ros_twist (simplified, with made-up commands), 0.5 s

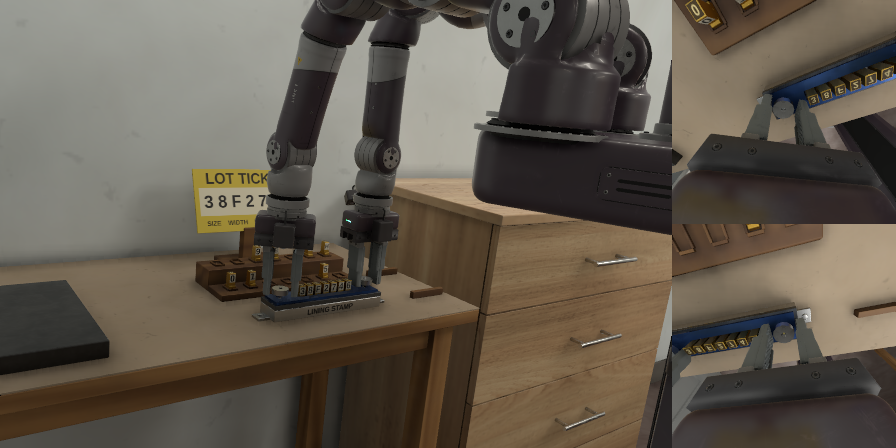R 397 -120 830, 0 -1 -100, -42 -91 1, 34. L 468 41 831, 0 -1 -100, -84 -54 0, 34. Base. Camera -80 825 1147, 49 -85 -21, -85 -52 10

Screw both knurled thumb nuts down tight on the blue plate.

right_twist: {linear: {x: 0.000, y: 0.000, z: -0.003}, angular: {x: 0.00, y: 0.01, z: 0.38}}
right_gripper: {position: 0.034}
left_twist: {linear: {x: 0.002, y: 0.001, z: -0.003}, angular: {x: 0.00, y: 0.01, z: 0.37}}
left_gripper: {position: 0.034}
cmd_vel: {linear: {x: 0.000, y: 0.000}, angular: {z: 0.000}}
